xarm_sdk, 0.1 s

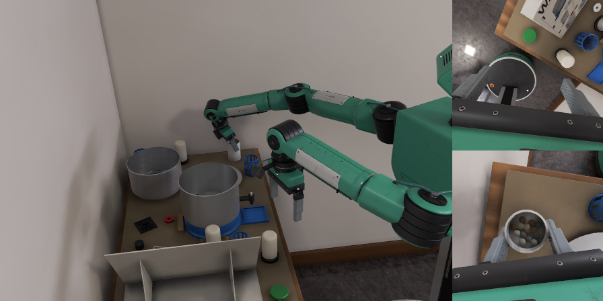R 366 -884 86, -37 1 -93, 0 100 1, 55. L 571 -91 359, 0 0 -100, 0 -100 0, 110. Base. Camera 1107 805 1150, -33 -79 -51, -91 42 -6
right.set_servo_cartesian([366.4, -884.2, 86.0, 179.5, -21.8, 180.0])
right.set_gripper_position(428)
left.set_servo_cartesian([571.2, -91.4, 359.1, -179.9, 0.1, 0.0])
left.set_gripper_position(850)
base.move(0.0, 0.0, 0.0)

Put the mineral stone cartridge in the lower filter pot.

right.set_servo_cartesian([366.4, -883.2, 87.2, 179.5, -21.9, 179.9])
right.set_gripper_position(352)
left.set_servo_cartesian([571.1, -91.2, 359.1, -179.9, 0.0, 0.0])
